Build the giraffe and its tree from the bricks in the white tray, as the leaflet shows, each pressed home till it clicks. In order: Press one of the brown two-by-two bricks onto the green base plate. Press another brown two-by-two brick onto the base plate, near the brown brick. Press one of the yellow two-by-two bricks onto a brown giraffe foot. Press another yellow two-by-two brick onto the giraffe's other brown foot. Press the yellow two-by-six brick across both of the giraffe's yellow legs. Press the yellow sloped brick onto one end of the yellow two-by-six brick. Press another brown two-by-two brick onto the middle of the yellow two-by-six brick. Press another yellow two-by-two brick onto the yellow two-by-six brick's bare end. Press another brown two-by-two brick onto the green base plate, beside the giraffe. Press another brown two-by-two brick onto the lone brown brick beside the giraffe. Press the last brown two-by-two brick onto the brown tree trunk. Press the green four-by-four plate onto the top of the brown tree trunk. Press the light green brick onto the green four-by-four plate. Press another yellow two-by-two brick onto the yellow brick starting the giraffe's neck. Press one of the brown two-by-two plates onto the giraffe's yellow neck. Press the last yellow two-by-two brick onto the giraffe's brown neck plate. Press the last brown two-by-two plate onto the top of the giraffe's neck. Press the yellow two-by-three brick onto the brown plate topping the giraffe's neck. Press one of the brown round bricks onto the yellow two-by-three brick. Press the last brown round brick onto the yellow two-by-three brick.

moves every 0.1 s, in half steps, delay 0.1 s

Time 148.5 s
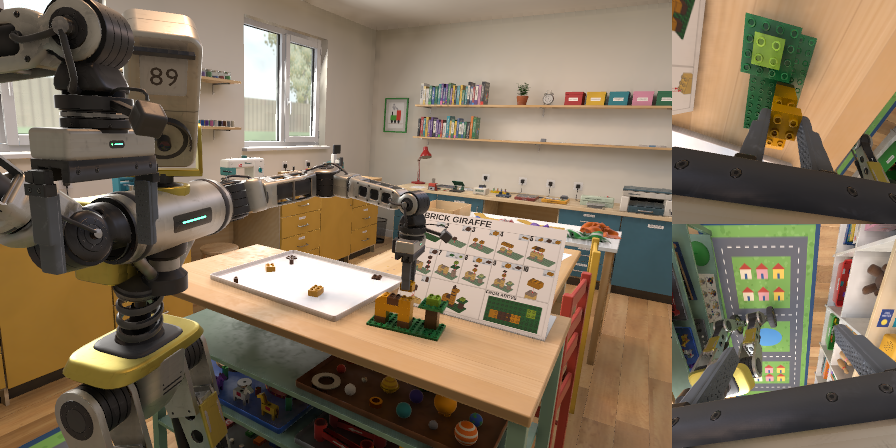C512 R438534370500600500466500406110e368494378 L549598530500600500456500410030e492536575

L500524500
L502514501
L500510500
L500510500
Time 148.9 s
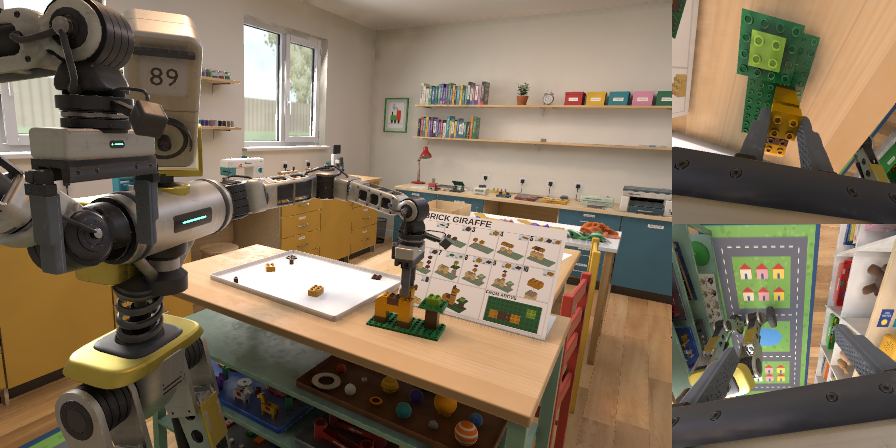C512 R438534370500600500466500406110e368494378 L549602531500600500456500410030e493538575

L500512500
L500514500
L500518500
L500522500
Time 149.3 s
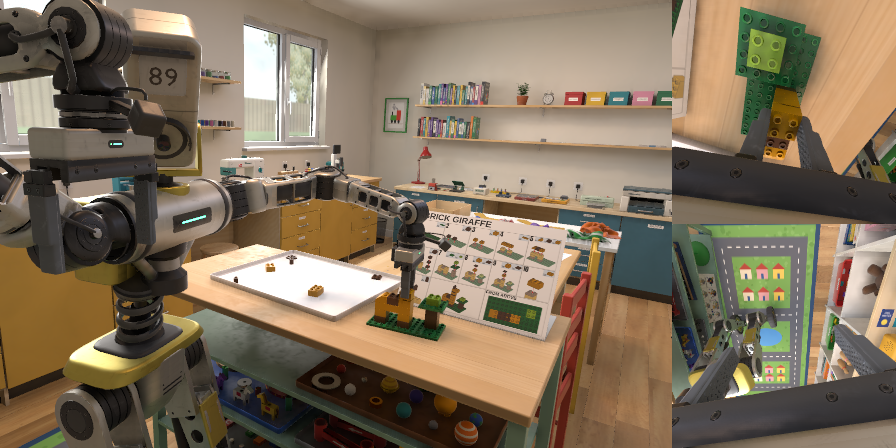C512 R438534369500600500466500406110e368494378 L549603531500600500456500410030e493538575

hold
hold
L500510500
L500504500
L500502500
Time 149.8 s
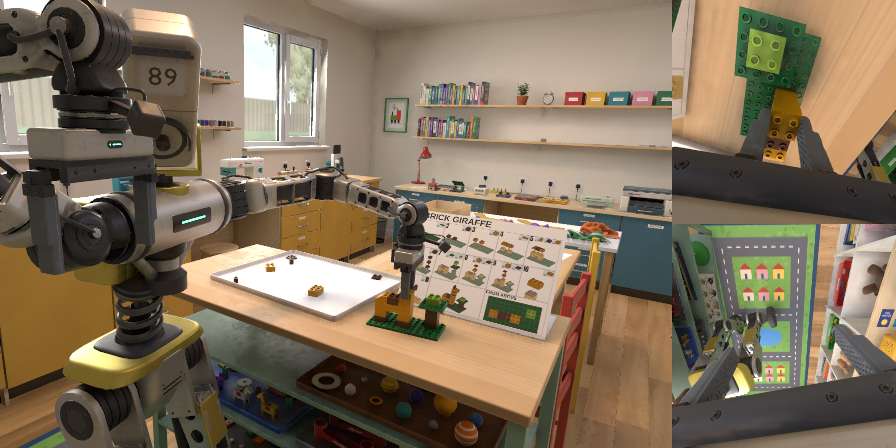C512 R438534370500600500466500406110e368494378 L549604531500600500456500410030e493538575

hold
hold
L500502500500500500514
hold
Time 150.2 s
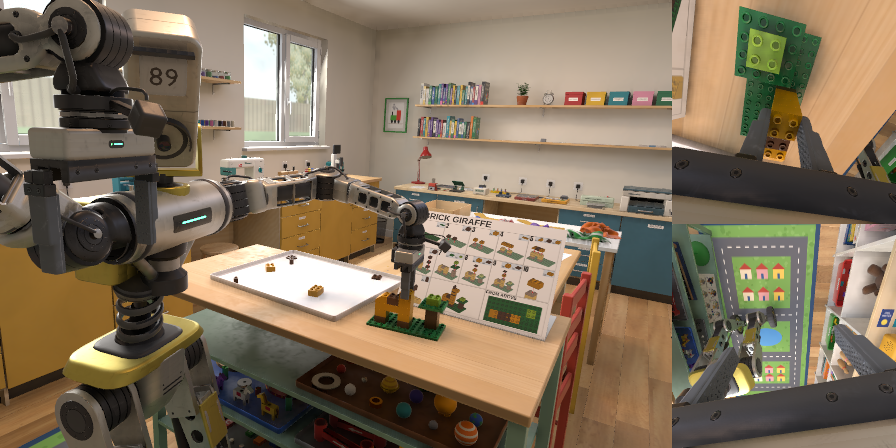C512 R438534370500600500466500406110e368494378 L549604531500600500456500410033e493538575

hold
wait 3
L500474500
L500446504
L496424518500494500500
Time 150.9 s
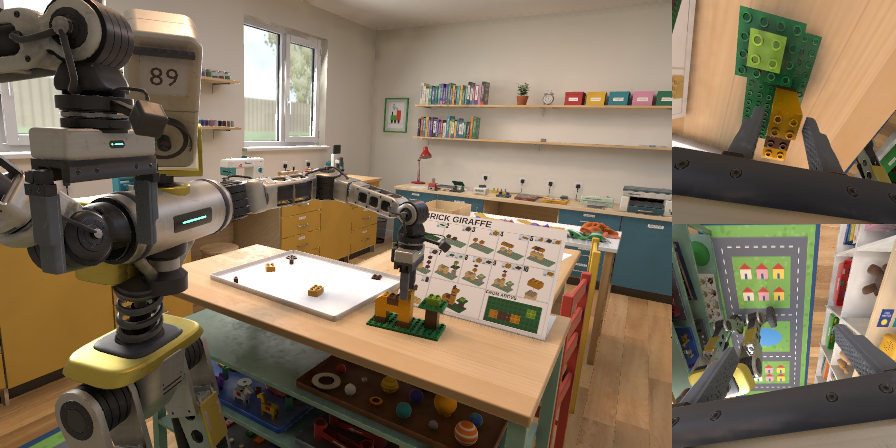C512 R439534370500600500466500406110e368494378 L549602531500600500456500410044e493538575

L492420538500484500500e477474522
L486446570500468500500
L481482595499454497500
L479508605499448497500
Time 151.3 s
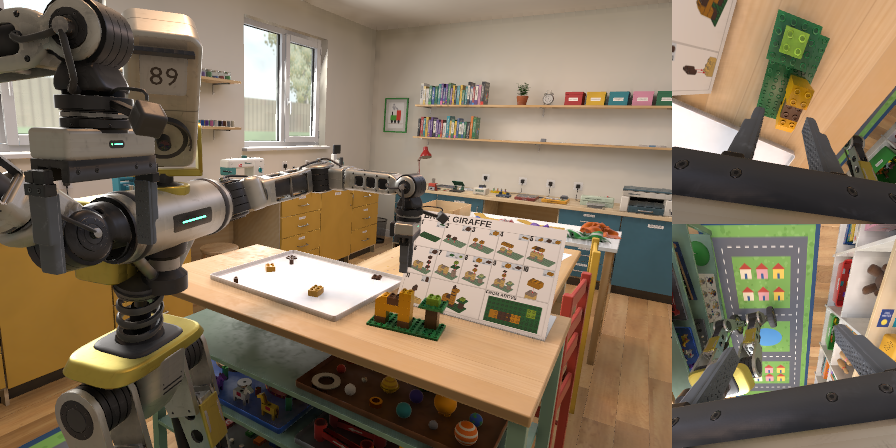C512 R438534369500600500466500406110e368494378 L547587539501600500468500405044e487534580

L479520605500448500500
L479524605500448500500
L479526605501448498500
L479526605502448496500
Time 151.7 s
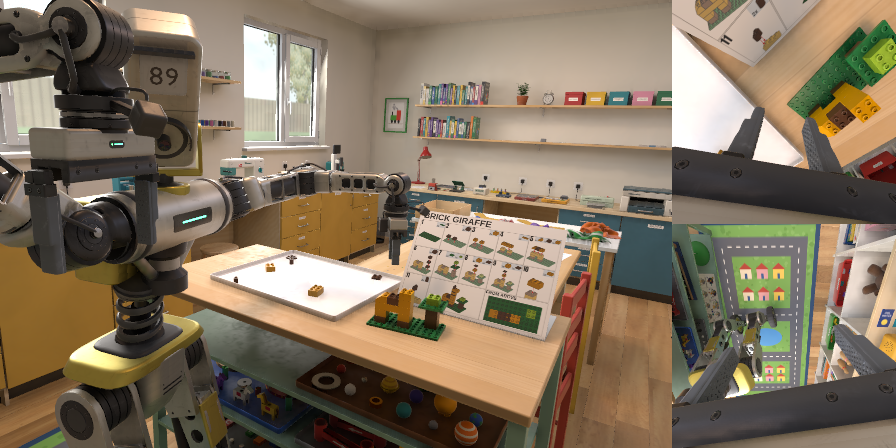C512 R438534369500600500466500406110e368494378 L542590562502600500508500400044e475540591

L481526604501448498500
L483528604501448498500
L488530604503448499503
L490532605503448499500
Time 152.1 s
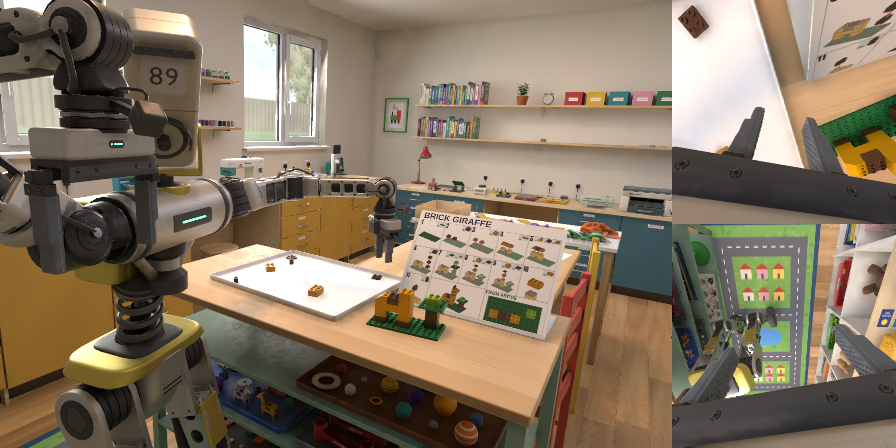C512 R438534369500600500466500406110e368494378 L538596586503600501546499411044e465544597

L493534602503448499500
L500538601503448497500
L507540600503450497500
L511544591503452499500
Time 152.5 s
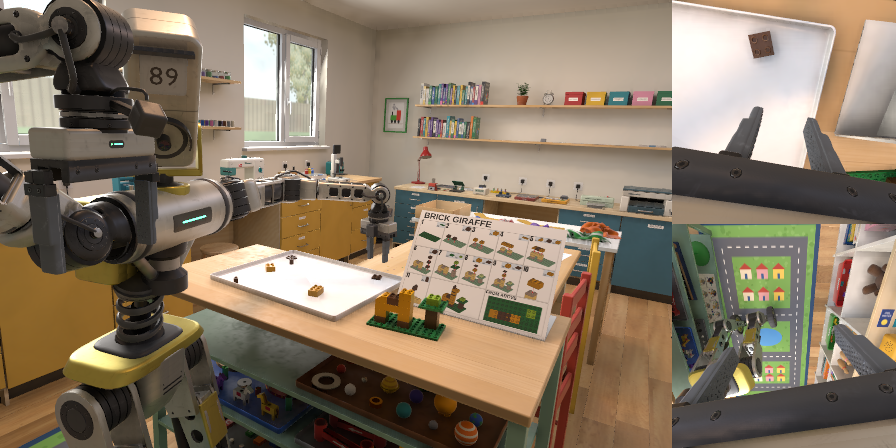C512 R438534370500600500466500406110e368494378 L536604609503600504577500437047e463545598

L514546576503458499500
L511542553503470499500
L507534532503484499500
L506520516501494498500e520500489
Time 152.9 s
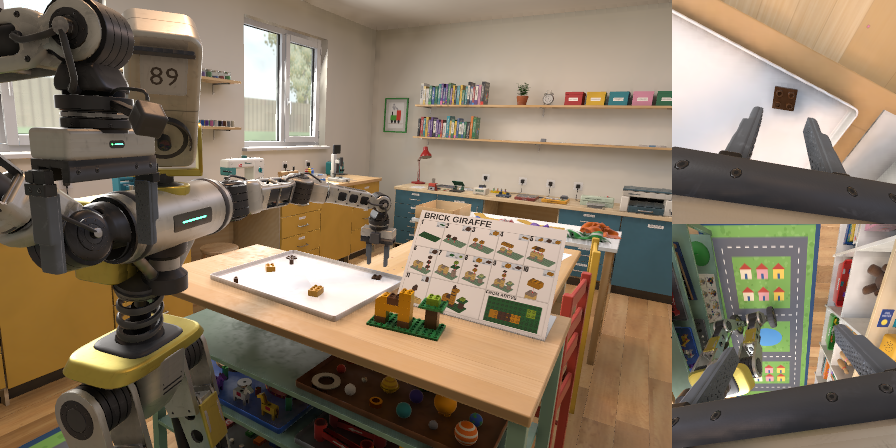C512 R439534370500600500466500406110e368494378 L538613626502600506593500464047e473545593

L503506503501498498500e506496496
Le499498502
L500500500
L500502500
